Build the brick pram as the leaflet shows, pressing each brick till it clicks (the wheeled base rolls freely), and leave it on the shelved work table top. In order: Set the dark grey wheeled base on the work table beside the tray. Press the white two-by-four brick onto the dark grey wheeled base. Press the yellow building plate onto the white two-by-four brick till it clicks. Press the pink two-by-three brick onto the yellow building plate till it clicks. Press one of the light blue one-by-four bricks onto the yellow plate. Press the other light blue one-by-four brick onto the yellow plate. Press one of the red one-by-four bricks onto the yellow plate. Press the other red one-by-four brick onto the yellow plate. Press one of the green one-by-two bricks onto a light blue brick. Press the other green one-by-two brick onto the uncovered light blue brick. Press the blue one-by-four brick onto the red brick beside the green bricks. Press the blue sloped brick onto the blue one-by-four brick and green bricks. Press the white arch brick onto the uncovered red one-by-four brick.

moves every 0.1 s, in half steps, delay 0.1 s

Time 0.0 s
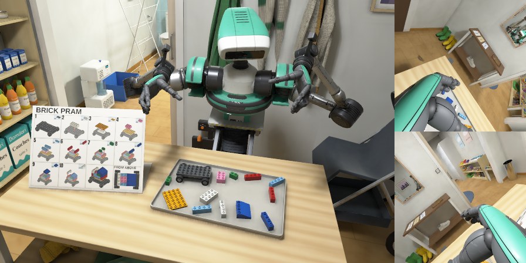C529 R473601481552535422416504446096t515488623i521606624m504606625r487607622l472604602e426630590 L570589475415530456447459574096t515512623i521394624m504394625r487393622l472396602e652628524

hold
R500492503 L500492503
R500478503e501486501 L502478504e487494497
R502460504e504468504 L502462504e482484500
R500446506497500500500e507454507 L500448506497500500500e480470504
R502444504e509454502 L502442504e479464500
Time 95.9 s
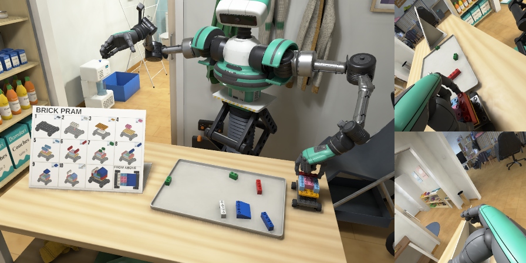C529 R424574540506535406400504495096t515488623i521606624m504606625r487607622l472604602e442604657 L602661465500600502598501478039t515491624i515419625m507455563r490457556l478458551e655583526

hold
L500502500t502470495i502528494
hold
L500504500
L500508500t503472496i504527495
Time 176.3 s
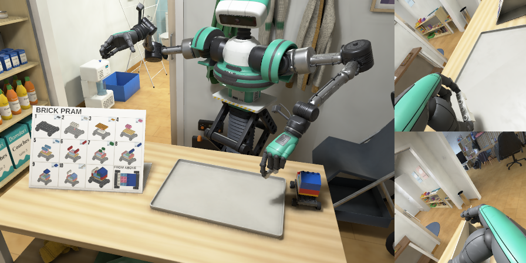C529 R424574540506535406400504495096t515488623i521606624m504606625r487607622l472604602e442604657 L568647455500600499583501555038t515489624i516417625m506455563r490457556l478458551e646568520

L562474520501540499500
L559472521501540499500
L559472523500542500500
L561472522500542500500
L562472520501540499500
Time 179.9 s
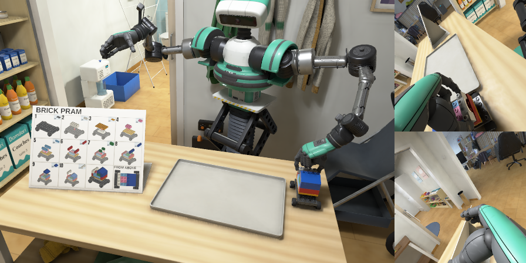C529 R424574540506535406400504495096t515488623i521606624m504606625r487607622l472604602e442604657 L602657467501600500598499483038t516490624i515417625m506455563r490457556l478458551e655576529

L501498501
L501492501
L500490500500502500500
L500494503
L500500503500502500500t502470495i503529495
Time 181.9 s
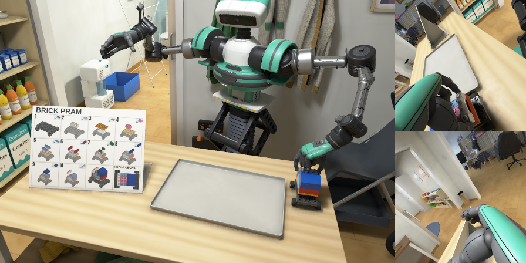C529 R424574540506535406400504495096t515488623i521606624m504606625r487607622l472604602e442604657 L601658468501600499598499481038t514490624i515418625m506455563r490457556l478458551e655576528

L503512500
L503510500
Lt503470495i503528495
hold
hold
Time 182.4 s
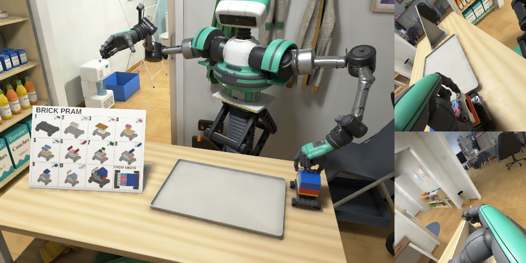C529 R424574540506535406400504495096t515488623i521606624m504606625r487607622l472604602e442604657 L601658467501600499598499481038t515490624i515418625m506455563r490457556l478458551e655576528

hold
hold
L503508500t502477497i502521497
L503504500t500492500i500507500
L503502500t500501500i500499500
hold
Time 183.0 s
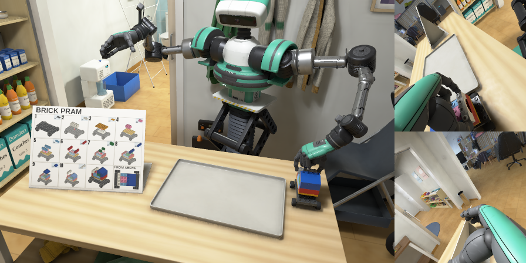C529 R424574540506535406400504495096t515488623i521606624m504606625r487607622l472604602e442604657 L602658467501600500598499481040t514491624i515417625m506455563r490457556l478458551e655576528

L501502501t500502500i500499500
L500500500t500502500i500499500
L500492500t500505500i500496500m500501502r500501501l500501501
L500484500t500509500i500489500m500501506r500501502l501502503
L501468501t500513500i500486500m500502507r500502506l501502505
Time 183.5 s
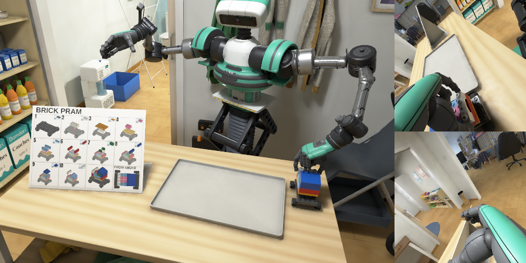C529 R424574540506535406400504495096t515488623i521606624m504606625r487607622l472604602e442604657 L602657467501600500598499481046t514495624i515412625m506456564r490458557l478459552e655576529

L500454503t501515499i501488500m500501507r500501504
L499444510i501491499m500500505e505474521
L499440523i500496499r500500502l500500502
L498440541m500499502
L498440557r500500502l500500502
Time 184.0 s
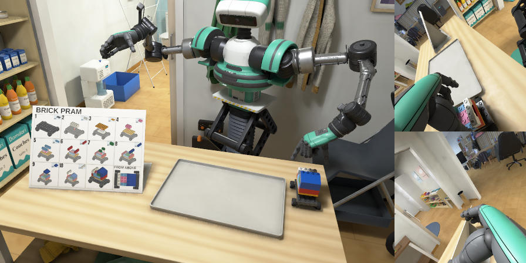C529 R424574540506535406400504495096t515488623i521606624m504606625r487607622l472604602e442604657 L602646470501600500598499481070t515512623i516395624m506457573r490459562l479461556e656571533

L495442563m500500501r500500502l500500502
L497446561r500500502
L497456551r500500502
L498464541e512504540
L497474527r500501501e513516528
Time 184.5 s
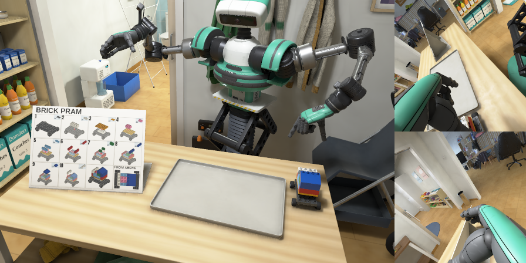C529 R424574540506535406400504495096t515488623i521606624m504606625r487607622l472604602e442604657 L601632484501600499598499481071t515512623i515395624m506456574r490459565l478461559e659563548

L500484516e509516516
L501492508
hold
hold
hold
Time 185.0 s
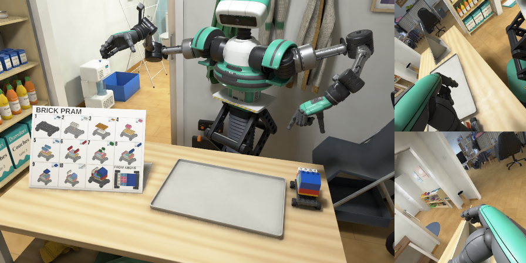C529 R424574540506535406400504495096t515488623i521606624m504606625r487607622l472604602e442604657 L600628489501600500598499481071t515512623i515395624m506456574r490460566l478461559e661566552

hold
hold
hold
hold
hold
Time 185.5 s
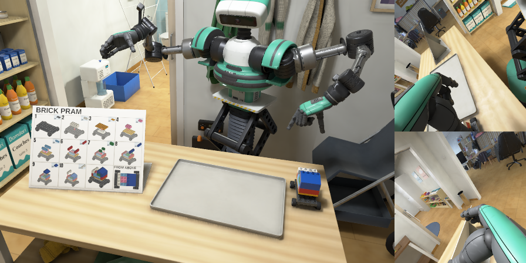C529 R424574540506535406400504495096t515488623i521606624m504606625r487607622l472604602e442604657 L600628489501600500598499481071t515512623i515395624m506456574r490460566l478461559e661566552

hold
hold
hold
hold
hold
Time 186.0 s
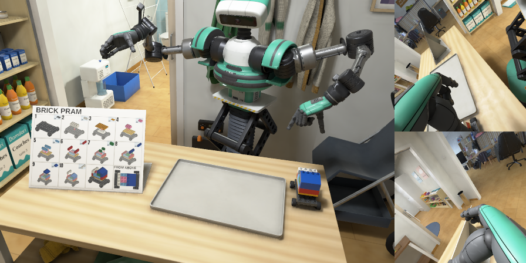C529 R424574540506535406400504495096t515488623i521606624m504606625r487607622l472604602e442604657 L600628489501600500598499481071t515512623i515395624m506456574r490460566l478461559e661566552

done
